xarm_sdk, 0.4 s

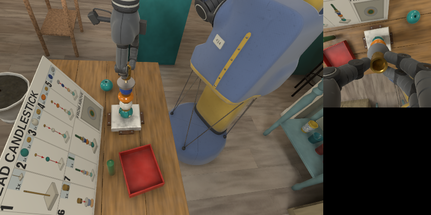R 667 16 283, 0 1 -100, -62 -79 -1, 21, tips 0 -22 176, 15 22 177, -15 22 178. Camera 862 399 663, -44 -44 -79, -82 54 16
arm.set_servo_cartesian([667.0, 15.7, 283.1, -179.7, 0.3, -38.1])
arm.set_gripper_position(118)
arm.move_thumb(0.0, -22.0, 176.2)
arm.move_index(15.2, 21.7, 177.5)
arm.move_middle(-15.2, 21.5, 177.8)

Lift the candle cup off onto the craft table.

arm.set_servo_cartesian([696.9, 58.3, 273.5, -179.9, 0.1, -47.0])
arm.set_gripper_position(37)
arm.move_thumb(0.0, -8.8, 171.2)
arm.move_index(15.2, 12.8, 174.5)
arm.move_middle(-15.2, 11.7, 174.6)
